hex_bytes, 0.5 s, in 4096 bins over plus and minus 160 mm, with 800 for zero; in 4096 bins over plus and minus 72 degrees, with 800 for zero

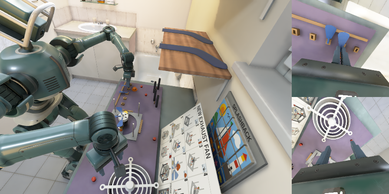R -83 492 203, -1 100 0, -69 0 -72, 63. L -83 607 807, 0 100 0, 6 0 100, 4. Base. Camera 675, 5 66 75, 100 -7 0

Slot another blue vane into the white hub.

8008008008008008006D07A942B6E68187F63D7FF9800800800
